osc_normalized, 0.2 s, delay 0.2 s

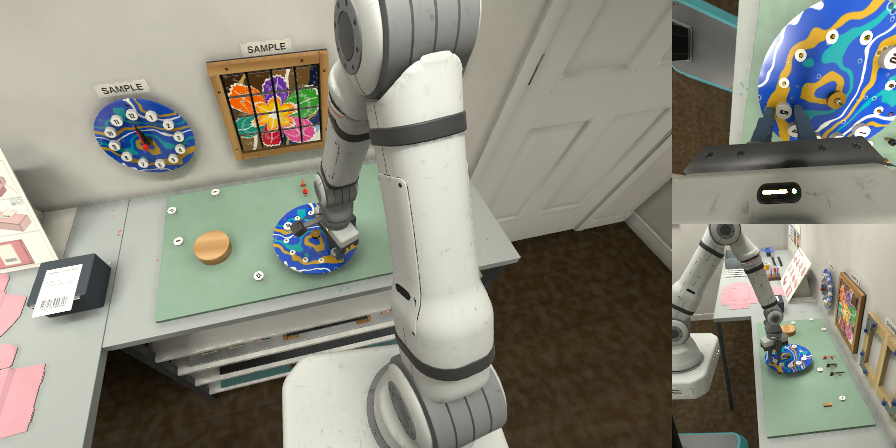R 427 91 65, 0 0 -100, 89 45 0, 29. Base. Head -7 53. Camera -2 142 747, 59 -7 -80, -12 -99 0

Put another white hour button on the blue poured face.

[0.155, 0.194, 0.068, -0.042, -0.020, 0.233, 0.38, 0.000, 0.000, 0.000, 0.000, 0.000]
